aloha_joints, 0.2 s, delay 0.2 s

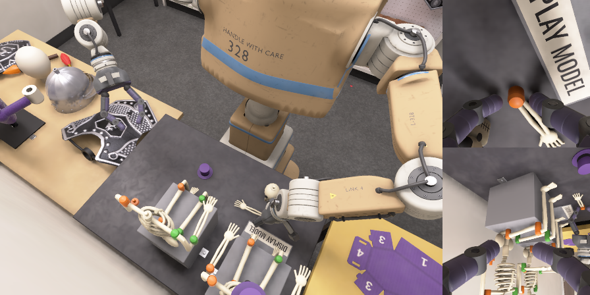R joints 108 81 -111 131 -35 6 -6, 380 -241 252, 41 65 -64, -85 53 0, 31, tips 0 -24 146, 0 23 146. L joints 84 30 -115 98 -55 0 -49, 339 190 19, -10 -19 -98, 91 -42 -1, 25, tips 0 20 146, 0 -21 147. Torso joints 523. Base. Camera 610 195 832, -43 -27 -86, -52 85 0
[1.472, 0.530, -2.006, 1.718, -0.958, -0.006, -0.847, 0.20, 0.000, 0.020, 0.146, 0.000, -0.021, 0.147, 1.891, 1.413, -1.945, 2.278, -0.616, 0.107, -0.112, 0.24, 0.000, -0.024, 0.146, 0.000, 0.023, 0.146, 0.523, 0.000, 0.000, 0.000]

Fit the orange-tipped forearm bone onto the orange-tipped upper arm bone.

[1.464, 0.528, -2.008, 1.711, -0.951, -0.012, -0.852, 0.01, 0.000, 0.013, 0.146, 0.000, -0.013, 0.147, 1.891, 1.413, -1.945, 2.278, -0.616, 0.108, -0.112, 0.25, 0.000, -0.025, 0.146, 0.000, 0.023, 0.146, 0.523, 0.000, 0.000, 0.000]
